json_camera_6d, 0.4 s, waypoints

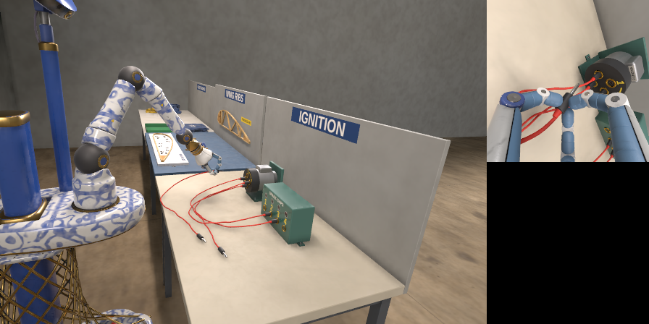R -133 45 1444, 53 64 56, 77 -10 -63, 12, tips 0 -17 132, 9 5 131, -13 7 132. Base. Camera 625, 7 -95 -30
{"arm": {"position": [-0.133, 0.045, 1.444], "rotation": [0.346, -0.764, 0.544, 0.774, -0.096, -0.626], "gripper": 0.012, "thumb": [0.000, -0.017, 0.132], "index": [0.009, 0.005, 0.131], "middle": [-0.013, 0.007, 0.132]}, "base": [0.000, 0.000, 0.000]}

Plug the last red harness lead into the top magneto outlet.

{"arm": {"position": [-0.051, 0.065, 1.429], "rotation": [0.452, -0.740, 0.498, 0.669, -0.088, -0.738], "gripper": 0.000, "thumb": [0.000, -0.009, 0.127], "index": [0.009, 0.005, 0.132], "middle": [-0.004, -0.003, 0.123]}, "base": [0.000, 0.000, -0.001]}
